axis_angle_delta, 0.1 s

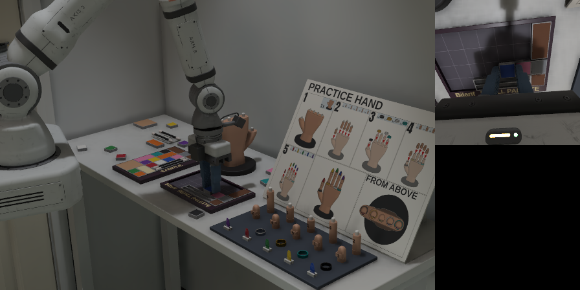R 484 -26 30, 1 0 -100, 29 -96 0, 27. Base. Camera -34 -1532 737, 31 88 -35, 94 -35 -4

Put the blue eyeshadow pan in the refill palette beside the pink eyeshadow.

position: -0.1 -0.1 -0.3; gripper: 2.5
base: 0.0 0.0 0.0
